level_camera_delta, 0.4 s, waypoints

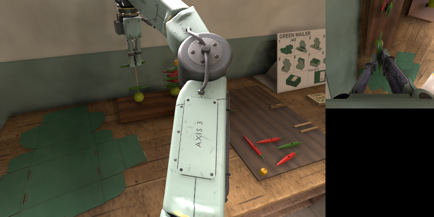R -107 251 570, 0 100 -1, 47 -1 -88, 12. Base. Camera 1357, 0 65 76, 100 0 0

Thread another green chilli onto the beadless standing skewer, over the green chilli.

R500507504501500500497 B500500500
